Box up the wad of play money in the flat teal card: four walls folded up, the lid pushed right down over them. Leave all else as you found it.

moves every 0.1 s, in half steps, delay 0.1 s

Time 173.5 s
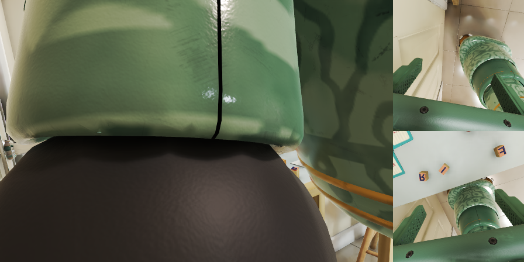C512 R514536403501600501593499538110e583462411 L478543334499600500592501538110e497512268

hold
B501497503
B503489513
B507478526
L504498502 B511467539
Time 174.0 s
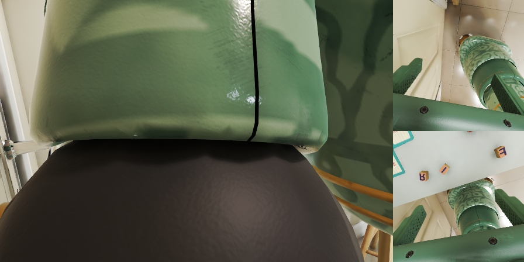C512 R514536403501600501592499540110e583462413 L479543334500600500592500540110e499512268

B515457550
B518449559
B521442566
B523438572
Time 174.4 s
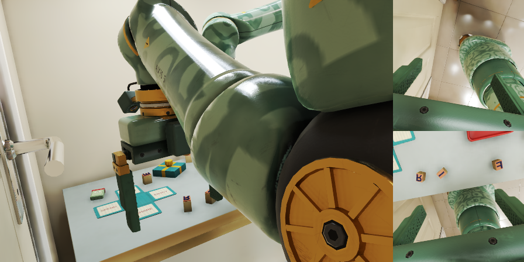C512 R515536408501600501585499553110e582462426 L492543335499600500584500554110e518512272

B524436575
B524436576
B523437573
B521442568
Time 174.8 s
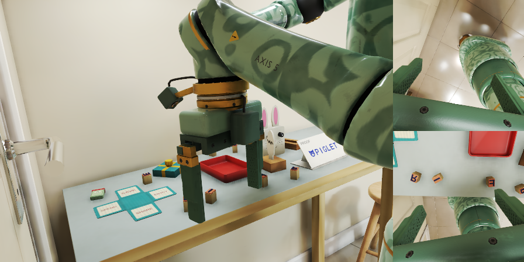C512 R516536416500600501571499570110e577462448 L509543339499600500571501571110e548512283

B519447562
B516454554
B512463542
B508474529
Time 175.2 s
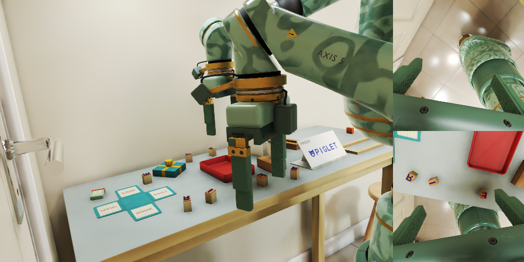C512 R515536422500600501558499582110e569462465 L521543345499600500558501582110e571512297

B505485517
R500498496
hold
hold
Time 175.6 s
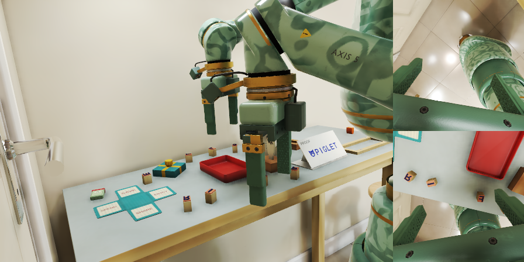C512 R514536424500600501554499584110e566462470 L524543347499600500554501584110e577512303

hold
hold
hold
hold
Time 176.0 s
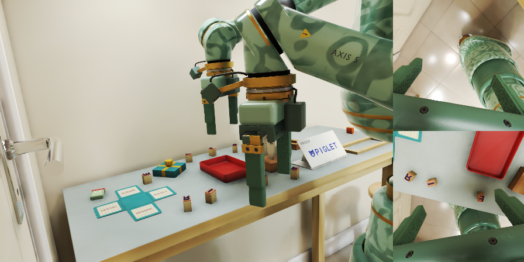C512 R514536424500600501554499584110e566462470 L524543347499600500554501584110e577512303

hold
R502500498
R501498494496504500500
R503498486492508499500e500498502
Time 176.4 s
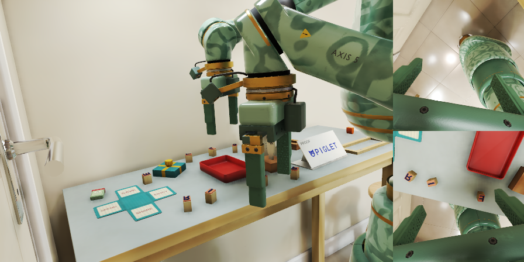C512 R514536423500600501555499584110e566462470 L524543347499600500554501584110e577512303

R504496478488510497500e498494500
R505494467484514496500e498494500
R506490459477520494500e500496502
R507488451473526493500e502498504
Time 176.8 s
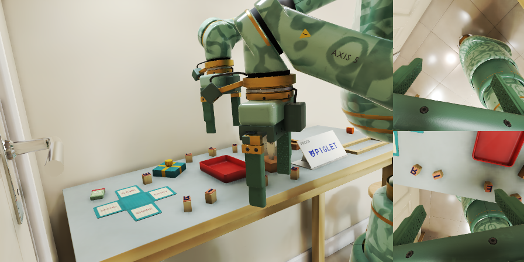C512 R515535418502600490562506578110e566462470 L524543347499600500554501584110e577512303

R507482443469530491500e500494504
R504476437465534489500e500494504
R502466432460540486500e501492506
R499458428458546482500e501492506
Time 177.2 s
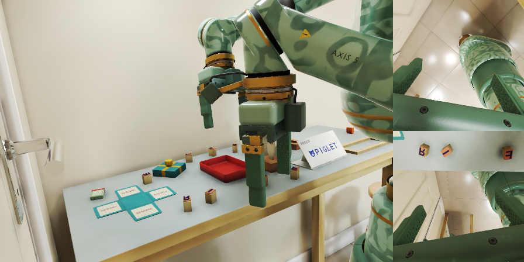C512 R516531406504594467579517559110e566461470 L524543347499600500554501584110e577512303

R495450426456552476500e501492506
R489440425451558471500e503492506
R481430427449562467500e503492506
R472422434446566461500e503490508
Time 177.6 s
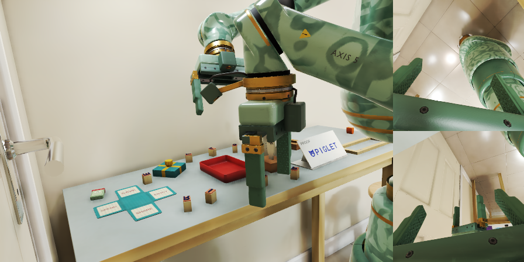C512 R514520390501578438597514518110e566459471 L524543347499600500554501584110e577512303

R462418443445568455500e501490508
R451414454443572447500e501492506
R441412469442574443500e503492508
R432416484442576437500e503490508
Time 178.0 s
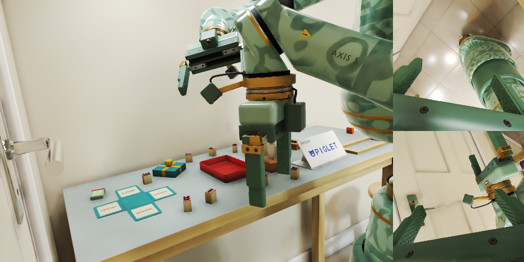C512 R506503379485551416593478470110e566456472 L524543347499600500554501584110e577512303

R426424499439576433500e501492506
R421436516439576429500e503492506
R419450534441576427500e503492506
R422464548441576425500e503490508
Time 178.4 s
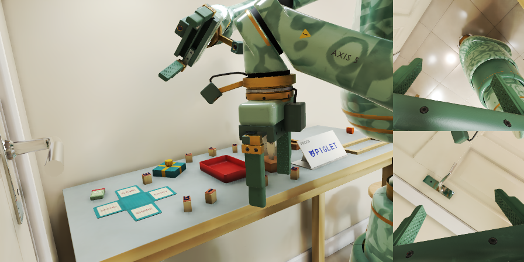C512 R490488380457529415544425452110e566454473 L524543347499600500554501584110e577512303

R429482557441576425500
R438500564443574425500
R449516571445572425500e503490506
R463530572447572427500e503492506
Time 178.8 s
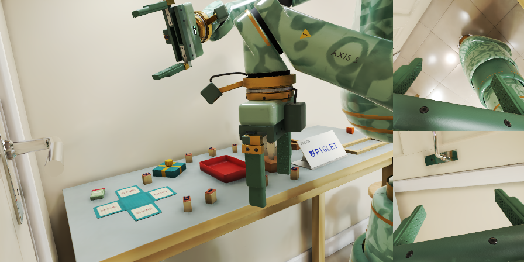C512 R476486391430528434477404484110e566451474 L524543347499600500554501584110e577512303

R479542570451570430500
R492546567456568434500
R506550562460564436500
R517552555464560439500
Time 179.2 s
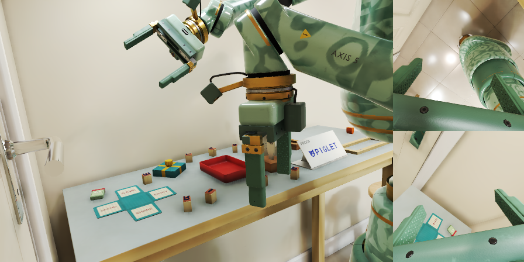C512 R472494406422547459439430537110e566450476 L524543347499600500554501584110e577512303

R527552548468556443500e500484502
R534548541473552446500e498482500
R539542534477548452500e500486502
R543538528480544456500
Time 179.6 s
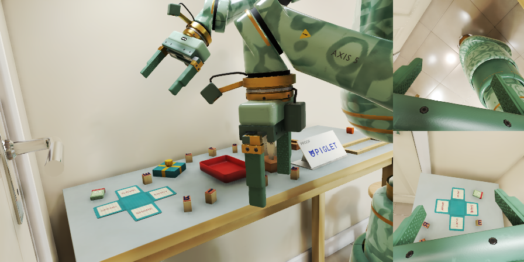C512 R477505416432569475441468574110e566447476 L524543347499600500554501584110e577512303

R544532524484538461500
R540526518489532465500
R535520513491528471500
R531514509492522477500
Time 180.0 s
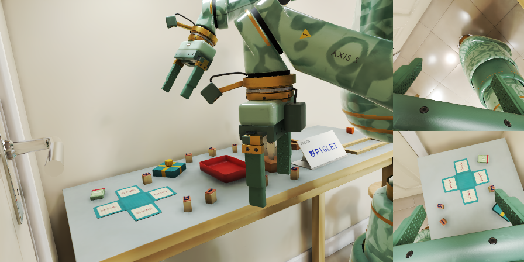C512 R486511420447583483458492590110e567446477 L524543347499600500554501584110e577512303

R525512506494516482500
R516508504497510488500
R508504501499506494500
R504500500500502498500
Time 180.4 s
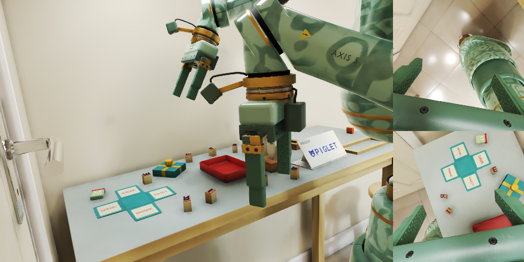C512 R490514421455588485467500594110e566445477 L524543347499600500554501584110e577512303

hold
hold
hold
L500500504
L498498516504504500500e488500499
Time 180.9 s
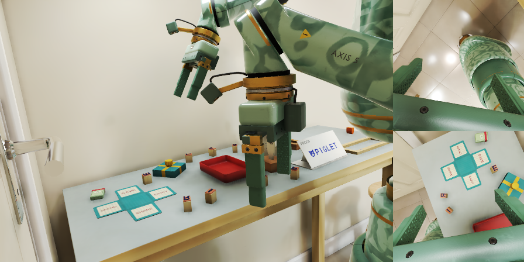C512 R491514421455588485468500595110e566445477 L524543347499600500554501584110e577512303

L495496535510510499500e476502500
L493492557516518498500e462506504
L493488577520524498500e447508509
L495484593524530496500e431508513
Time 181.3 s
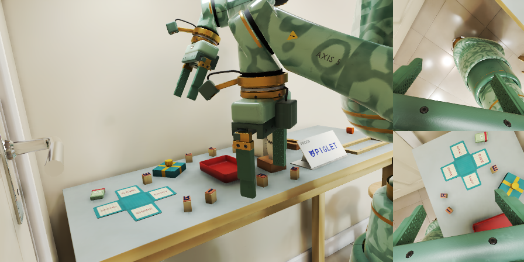C512 R491514421455588485468500595110e566445477 L523542356501600507562494579110e573512304

L500480604526534494500e417504516
L506474608526538494500e407498517
L514470603523542492500e397490518
L521470594521546490500e391480518
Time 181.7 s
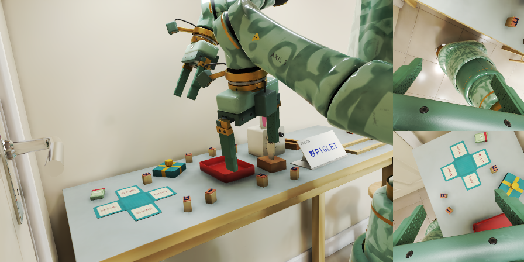C512 R491513421455588485468500595110e566444477 L523538377508597523579480558110e556513307

L524472580517546488500e385470517
L522476562511542487500e383458515
L518480540505538485500e385444511
L508484521498532484500e390432506
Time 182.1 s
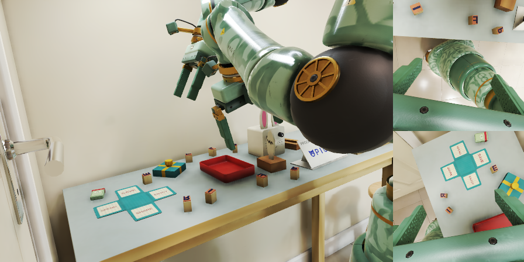C512 R491514421455588485468500595110e566445477 L527533392524594526590469530110e532507311

L496488504494522484500e398422502
L483492492491512485500e407414497
L468492481489504485500e417406490
L453490474489494487500e430404485
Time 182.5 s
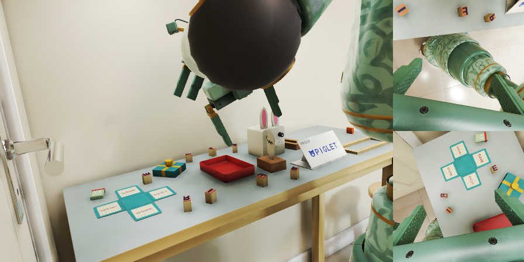C512 R491514421455588485468500595110e566444477 L525531393537591517590460519110e511492312

L441488469489486489500e444406479
L433486470491478489500e456408476
L429482471493474491500e469416473
L427480473495470494500e479424470
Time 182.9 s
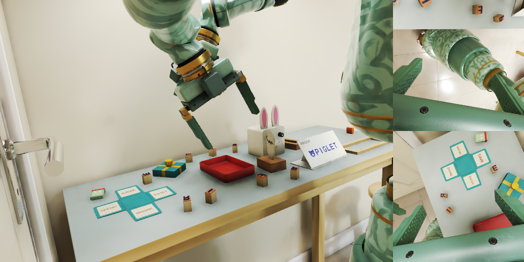C512 R491514421455588485467500595110e566445477 L513528387542589516583455532110e499473308

L431480474500470498500e487432471
L433480476502470498500e493442471
L440480480502472500500e499452472
L450482483502476500500e502464478
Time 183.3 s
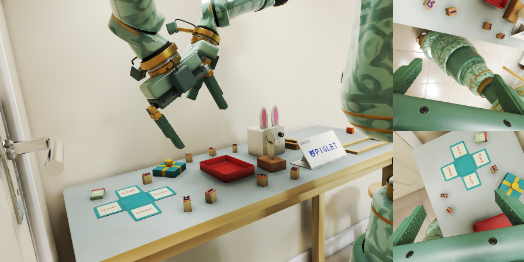C512 R491514421455588485467500595110e566444477 L498524382540588525573453549110e496458302

L460484486502482500500e502470482
L473490489502488500500e501482490
L485494495502494502500
hold
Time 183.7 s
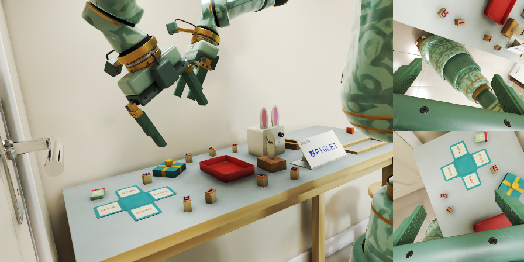C512 R491514421455588485467500595110e566445477 L491521379537588531567452557110e496452298

hold
hold
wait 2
L501502508498502500500
L496506524496506502500e482490538
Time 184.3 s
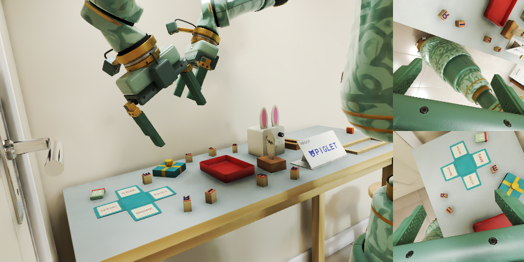C512 R491514421455588485467500595110e566444477 L490521379536588531567452557110e496452298

L488508543493510507500e472476561
L477508556487516513500e466464588
L463504558482518522500e468448604
L447494553479518532500e475430613
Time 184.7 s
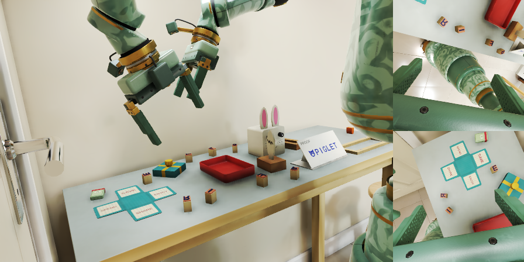C512 R491514421455588485468500595110e566444477 L488523387534591524573458554110e491448310

L428480543478514538500e487418612
L419466532478512540500e499416599
Re500498500 L422460520481508536500e507426578
L441466512487504527500e511446551
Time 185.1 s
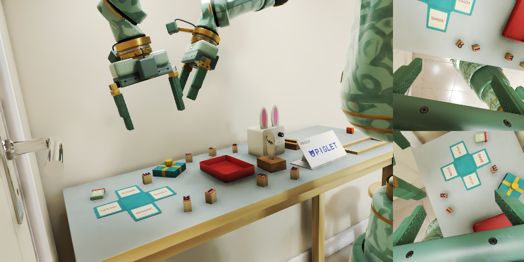C512 R491513421455588485468500595110e566444477 L474519397513599506586486550110e488432332

L468478505493502515500
hold
hold
hold
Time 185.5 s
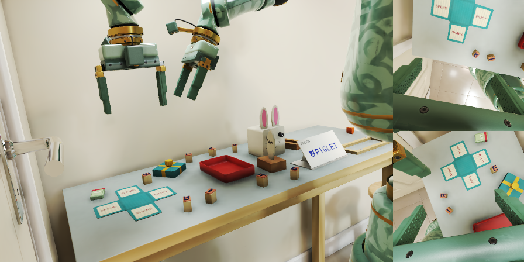C512 R491514421455588485467500595110e566444476 L466514398500600500587500548110e489425339

hold
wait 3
L504498500
hold
hold
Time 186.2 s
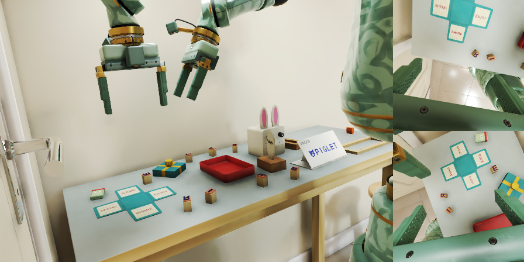C512 R491514421455588485467500595110e566444476 L467514398500600500588500548110e489425339

L500500498
R500496500500500500460 L500498498500500500472
R500486498500502498460 L496486498
R498474496500502498460 L494474499e498504482
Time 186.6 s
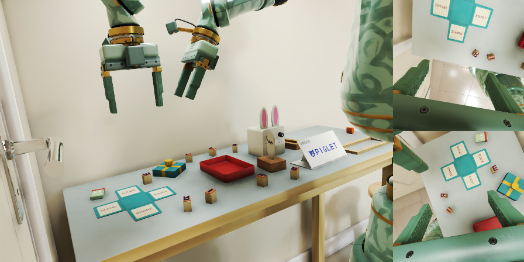C512 R490513421455588485468500595075e566444476 L466514398500600500588500548082e489425339

R497470492500502500468 L492470497e498506478
R499474492 L492476497e499504486
R500484496500502500500 L494484499
L500494500
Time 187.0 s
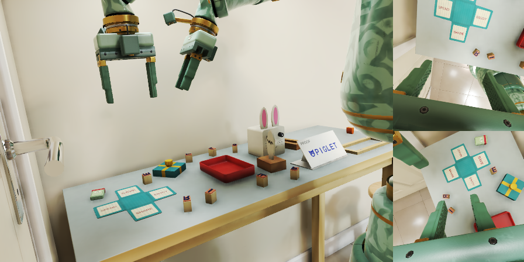C512 R490508420456588486469500595038e566441476 L464509398500600500587500548082e489426336

hold
hold
hold
R502504498e500516504 L502506500e497512494
R502514500e501534506 L500516500e495532488
